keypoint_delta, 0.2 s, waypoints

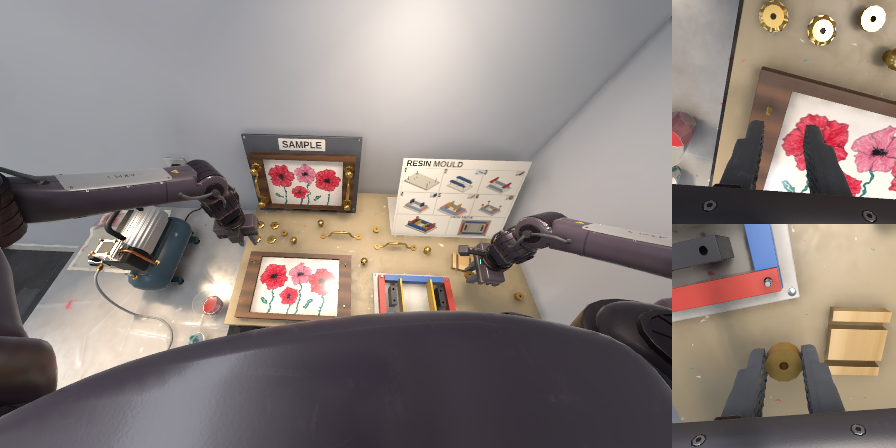R 428 696 231, 0 100 0, 15 0 99, 26. L -284 646 325, 0 100 -1, 99 0 13, 30. Base. Camera 791, 0 86 52, 100 0 0

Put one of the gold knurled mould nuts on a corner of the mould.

R460505499503500525492500474 L500500500 B500500500
